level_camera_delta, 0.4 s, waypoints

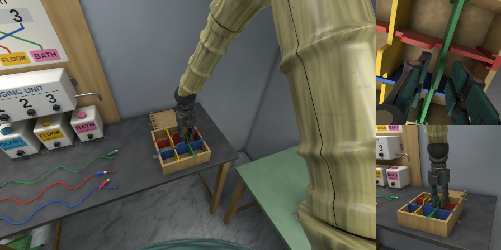R -8 592 570, 0 100 -1, 93 0 36, 31. Camera 1460, 0 67 74, 100 0 0

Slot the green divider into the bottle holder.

R516429500500500500500
